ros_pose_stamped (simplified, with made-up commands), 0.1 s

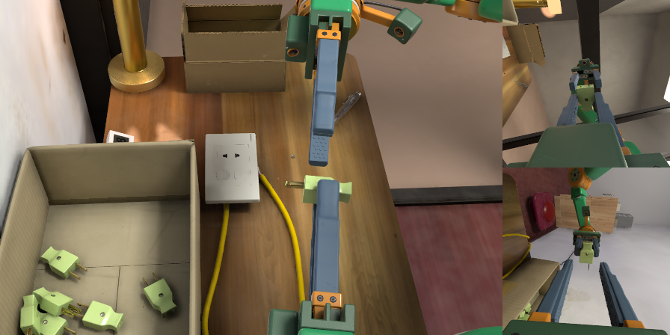R 334 -125 240, 16 97 -19, 3 19 98, 40. L 338 -59 228, -14 -97 19, 1 19 98, 25. Camera 423 257 642, -4 -66 -75, -100 5 1
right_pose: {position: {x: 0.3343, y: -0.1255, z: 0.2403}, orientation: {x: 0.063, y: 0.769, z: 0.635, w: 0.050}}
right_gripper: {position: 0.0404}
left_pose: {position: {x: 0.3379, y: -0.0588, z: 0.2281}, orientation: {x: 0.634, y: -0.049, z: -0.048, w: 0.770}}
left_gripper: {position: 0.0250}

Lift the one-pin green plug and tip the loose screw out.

right_pose: {position: {x: 0.3247, y: -0.1329, z: 0.2420}, orientation: {x: 0.066, y: 0.768, z: 0.635, w: 0.047}}
left_pose: {position: {x: 0.3332, y: -0.0653, z: 0.2209}, orientation: {x: 0.638, y: -0.041, z: -0.038, w: 0.768}}
left_gripper: {position: 0.0001}
